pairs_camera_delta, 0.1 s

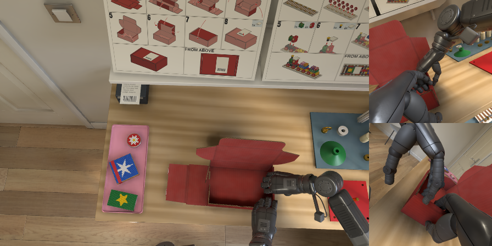R 317 247 1112, -13 31 94, -99 -15 -9, 3, tips 15 42 120, 21 59 124, 4 60 124, -13 61 121, -27 63 109. L 300 317 1041, 36 12 92, -8 99 -10, 63, tips 15 -10 124, 24 -91 125, 4 -84 125, -12 -85 121, -27 -87 110. Base. Camera 1163, -1 -33 -94

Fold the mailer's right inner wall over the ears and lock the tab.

R: position x=+2 y=+2 z=+5 rotation rx=-0.3 ry=+0.4 rz=+0.2 grip=-3 thumb thumb_x=+3 thumb_y=+25 thumb_z=-14 index index_x=-1 index_y=-17 index_z=-8 middle middle_x=+0 middle_y=-7 middle_z=-3 ring ring_x=+1 ring_y=-5 ring_z=-2 little little_x=+1 little_y=-2 little_z=+0 | L: position x=-8 y=+7 z=+18 rotation rx=-3.5 ry=-2.4 rz=-0.8 grip=-16 thumb thumb_x=+0 thumb_y=+0 thumb_z=+0 index index_x=-8 index_y=+32 index_z=-4 middle middle_x=+0 middle_y=+1 middle_z=+0 ring ring_x=+0 ring_y=+0 ring_z=+0 little little_x=+0 little_y=+0 little_z=+0 | base forward=+0 left=+0 turn_left=+0.0
